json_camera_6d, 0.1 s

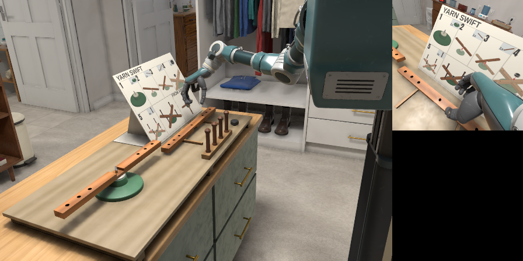R -8 -119 1415, 0 100 8, -98 -2 22, 45, tips 22 15 125, 21 78 125, 4 72 125, -13 68 122, -21 38 54. Base. Camera 619, -4 -91 -40
{"arm": {"position": [-0.008, -0.119, 1.415], "rotation": [-0.221, 0.079, -0.972, -0.975, -0.018, 0.221], "gripper": 0.045, "thumb": [0.022, 0.015, 0.125], "index": [0.021, 0.078, 0.125], "middle": [0.004, 0.072, 0.125], "ring": [-0.013, 0.068, 0.122], "little": [-0.021, 0.038, 0.054]}, "base": [0.000, 0.000, 0.000]}

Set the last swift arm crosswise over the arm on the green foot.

{"arm": {"position": [-0.008, -0.114, 1.417], "rotation": [-0.222, 0.081, -0.972, -0.975, -0.017, 0.221], "gripper": 0.045, "thumb": [0.022, 0.014, 0.125], "index": [0.021, 0.078, 0.125], "middle": [0.004, 0.072, 0.125], "ring": [-0.012, 0.068, 0.122], "little": [-0.021, 0.038, 0.054]}, "base": [0.000, 0.000, 0.000]}
